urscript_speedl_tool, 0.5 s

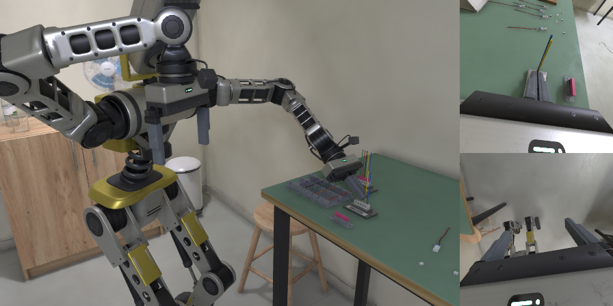R -92 220 628, 0 100 0, -57 0 -82, 110. L 362 484 929, 44 57 -69, -85 0 -53, 1. Base. Camera 534, -1 35 94, 100 3 0

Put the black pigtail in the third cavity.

speedl(in_tool([0.000, 0.000, 0.000, 0.00, 0.00, 0.00]), a=5) # right
rq_move(0) # right
speedl(in_tool([0.008, 0.002, -0.010, -0.01, -0.01, 0.00]), a=5) # left
rq_move(218) # left
set_base([0.000, 0.000, 0.000])
